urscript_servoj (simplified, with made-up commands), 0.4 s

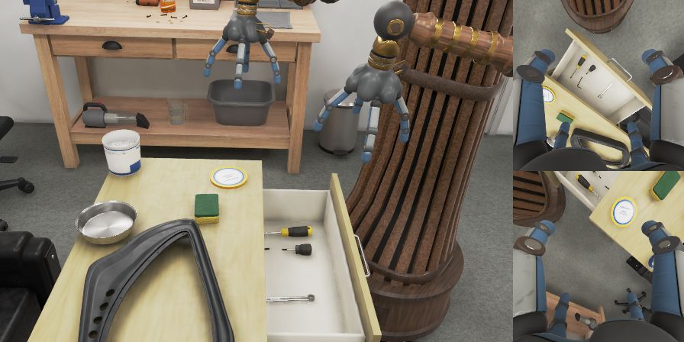R joints -57 -26 66 119 28 -98 54, 461 -418 469, 14 5 -99, 59 -81 4, 195, tips 0 -110 179, 109 0 179, 0 109 179, -109 0 179. L joints 52 29 -97 108 34 -98 2, 500 29 458, -2 -11 -99, -61 79 -8, 195, tips 0 110 179, 110 0 179, 0 -110 179, -110 0 179. Torso joints 647. Camera 1451 483 996, -64 -54 -55, -66 75 3
right: servoj([-0.9868, -0.4565, 1.1547, 2.0732, 0.4819, -1.7058, 0.9505])
right: rq_move(0)
right: set_thumb([0.000, -0.110, 0.179])
right: set_index([0.109, 0.000, 0.179])
right: set_middle([0.000, 0.109, 0.179])
right: set_ring([-0.109, 0.000, 0.179])
left: servoj([0.9008, 0.4989, -1.6974, 1.8900, 0.5874, -1.7109, 0.0283])
left: rq_move(0)
left: set_thumb([0.000, 0.110, 0.179])
left: set_index([0.110, 0.000, 0.179])
left: set_middle([0.000, -0.110, 0.179])
left: set_ring([-0.110, 0.000, 0.179])
set_torso([0.647])

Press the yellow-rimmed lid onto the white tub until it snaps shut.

right: servoj([-0.8842, -0.3001, 1.0756, 2.0583, 0.3236, -1.7247, 1.0523])
left: servoj([0.9018, 0.4983, -1.6993, 1.8879, 0.5861, -1.7084, 0.0275])
set_torso([0.648])
